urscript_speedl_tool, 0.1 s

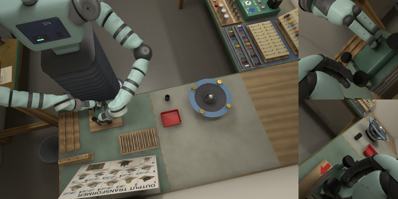R -370 964 343, 0 100 0, 98 0 20, 27, tips 13 19 105, 20 59 105, 6 58 105. L -292 963 276, 0 100 1, 98 0 20, 27, tips 12 -19 104, 20 -59 105, 5 -59 105. Base. Camera 1097, -6 93 37, 100 7 0

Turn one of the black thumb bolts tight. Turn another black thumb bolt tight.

speedl(in_tool([0.109, 0.000, -0.003, 0.01, 0.07, -0.01]), a=5) # right
rq_move(169) # right
set_thumb([0.000, 0.000, 0.000]) # right
set_index([0.000, 0.000, 0.000]) # right
set_middle([0.000, 0.000, 0.000]) # right
speedl(in_tool([0.103, 0.004, 0.003, 0.00, 0.00, 0.00]), a=5) # left
rq_move(168) # left
set_thumb([0.000, 0.000, 0.000]) # left
set_index([0.000, 0.000, 0.000]) # left
set_middle([0.000, 0.000, 0.000]) # left
set_base([0.000, 0.000, 0.00])
